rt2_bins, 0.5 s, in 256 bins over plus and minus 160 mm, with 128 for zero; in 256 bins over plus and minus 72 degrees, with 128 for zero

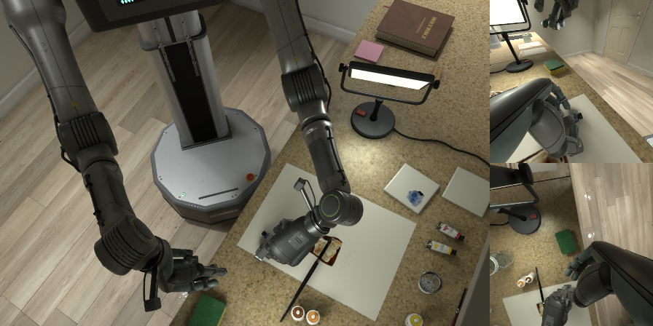R 795 -4 1094, 5 81 -59, -1 -59 -81, 21, tips 18 36 148, 28 75 149, 7 75 149, -12 48 79, -26 47 71. L 689 135 906, -39 -28 -87, -59 81 0, 22, tips 20 -28 128, 20 -83 130, 8 -52 88, -11 -48 79, -26 -46 71. Camera 1012 84 1936, -48 4 -88, 23 97 -9

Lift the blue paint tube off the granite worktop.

0 128 128 128 128 128 128 208 128 128 128 128 128 128 128 128 128 128 128 128 128 128 128 127 128 119 128 128 128 206 128 128 128 128 128 128 128 128 128 128 128 128 128 128 128
